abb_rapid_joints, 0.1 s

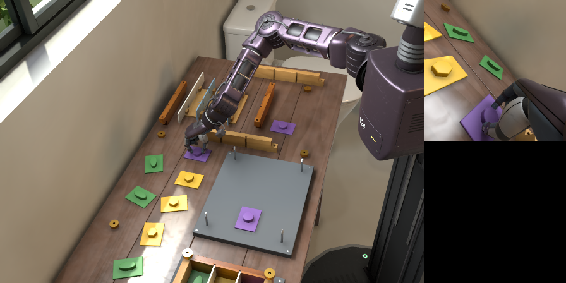R joints 83 62 -118 99 33 -45 90, 511 -325 20, 1 0 -100, 95 -31 1, 14, tips 13 21 105, 13 57 106, 6 37 57, -8 34 51, -17 33 46. Torso joints 691. Base. Camera 615 807 1076, -10 -74 -67, -98 20 -7
MoveAbsJ [82.6,62.3,-118.4,99.0,32.8,-45.4,89.7], vmax, fine, tool0;
g_MoveTo 13.6;
Set_thumb [12.5,20.5,104.6];
Set_index [13.2,56.5,105.7];
Set_middle [5.6,37.0,56.8];
Set_ring [-7.9,33.7,50.8];
Set_little [-17.5,33.2,46.2];
Set_torso [691.1];
Set_base [0.0,0.0,0.0];

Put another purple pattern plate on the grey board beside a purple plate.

MoveAbsJ [83.0,62.5,-118.4,99.4,33.1,-45.5,89.3], vmax, fine, tool0;
g_MoveTo 0.0;
Set_thumb [13.5,33.1,101.7];
Set_index [14.6,44.5,102.7];
Set_middle [5.6,37.0,54.4];
Set_ring [-7.9,33.7,49.7];
Set_little [-17.4,33.4,44.4];
Set_base [0.0,-0.1,0.0];
